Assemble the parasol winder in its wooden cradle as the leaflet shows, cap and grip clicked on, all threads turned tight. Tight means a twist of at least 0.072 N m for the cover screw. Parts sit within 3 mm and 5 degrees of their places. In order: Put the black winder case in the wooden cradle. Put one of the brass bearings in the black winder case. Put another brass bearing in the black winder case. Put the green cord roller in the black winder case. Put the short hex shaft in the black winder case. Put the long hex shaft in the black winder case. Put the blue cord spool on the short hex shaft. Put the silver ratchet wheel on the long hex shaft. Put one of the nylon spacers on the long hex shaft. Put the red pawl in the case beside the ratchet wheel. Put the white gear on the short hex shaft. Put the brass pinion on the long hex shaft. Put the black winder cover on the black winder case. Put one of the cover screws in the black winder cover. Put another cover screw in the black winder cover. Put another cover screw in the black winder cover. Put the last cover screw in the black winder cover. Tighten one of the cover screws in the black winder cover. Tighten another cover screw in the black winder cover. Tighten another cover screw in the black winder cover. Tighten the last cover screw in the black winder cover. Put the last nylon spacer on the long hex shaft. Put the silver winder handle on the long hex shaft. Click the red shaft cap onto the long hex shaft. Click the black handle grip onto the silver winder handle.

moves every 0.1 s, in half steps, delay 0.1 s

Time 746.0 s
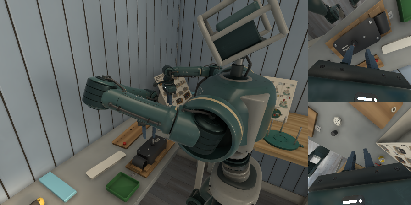C526 R520626515510599503463501593024e592575522 L490633428500600501405500470035e457549371

R407526564507436493500 L454500383498394500500e492490375
R415526575507444497500 L452500383498394500500e503492369
R427530586504452499500 L454502383498392500500e513506358
R442534586502462500500 L454500383498394500500e525536346
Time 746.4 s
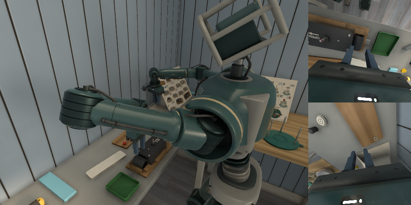C526 R501632529512599512427501568024e571577520 L480633403500600501454501411035e454547342

R456544570502474500500 L454500385498396500500e540556340
R474558548502486502500 L452502383498394500500e561562346
R488562526502492502500 L452502381498392500500e579556359
R496552512 L452500383498394500500e593558373
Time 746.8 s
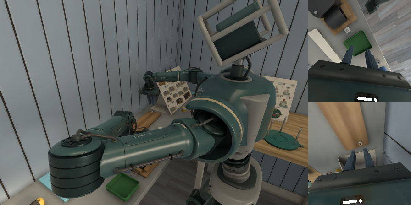C526 R493642542510599513416501555024e560580516 L469633378501600501531501405035e463557309

R500530502 L450500383498394502500
R500514498 L450502383498394502500
L452504385498398500500
L455512389498402500500
